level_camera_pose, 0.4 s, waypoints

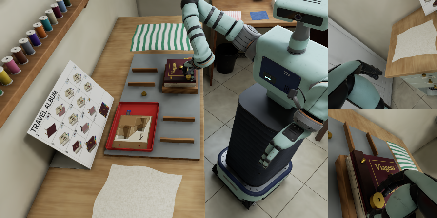R 63 785 901, -1 100 0, -48 -1 88, 36, tips 13 15 105, 20 63 105, 5 64 105. L 263 593 337, 0 100 0, 83 0 56, 81, tips 13 10 103, 18 -89 104, 3 -90 105. Base. Camera 1798, -6 75 66, 100 8 0
R516696475499600500452499588036t500500500i500500500m500500500 L566648334500600500583500556081t500500500i500500500m500500500 B500500500

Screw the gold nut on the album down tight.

R515696475499600500452499588034t500503500i500498500m500497500
